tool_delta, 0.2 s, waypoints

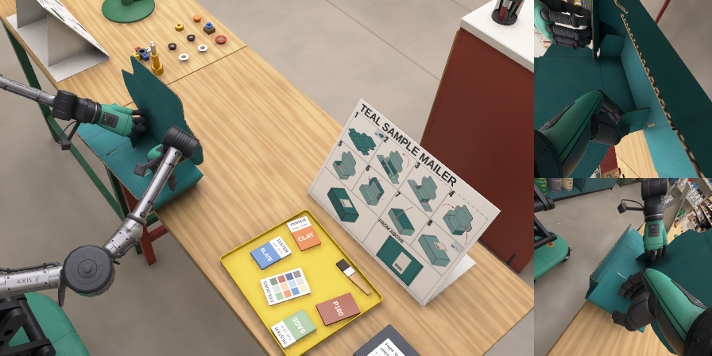R -250 1125 865, 8 99 -8, -66 12 74, 29, tips 15 23 124, 21 66 124, 4 67 124, -12 72 121, -28 73 109. L -364 1172 1092, 33 71 63, -88 -2 48, 0, tips 14 -39 124, 20 -51 126, 5 -50 124, -13 -49 122, -28 -50 109. Base. Camera 2048, 0 79 61, 100 0 0

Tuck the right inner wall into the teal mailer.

R497499518503501500509t500500501i499510503m500507503r500501500l500500500 L505498507500502500501t504473488i499517492m500510494r501504498l494498501 B500500500
